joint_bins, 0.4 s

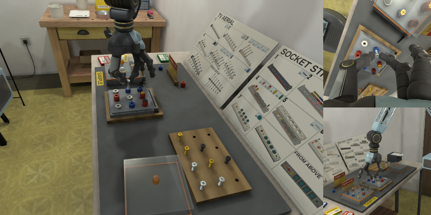R joints -32 32 17 119 -20 28 29, 457 416 107, 3 3 -100, 82 57 5, 9, tips 0 -18 176, 30 94 176, 0 15 178, -30 94 176. Torso joints 566. Camera 434 -233 483, 19 77 -61, 98 -18 7

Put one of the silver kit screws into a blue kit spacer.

127 130 127 129 127 126 129 0 128 128 128 128 128 128 128 128 128 128 128 128 128
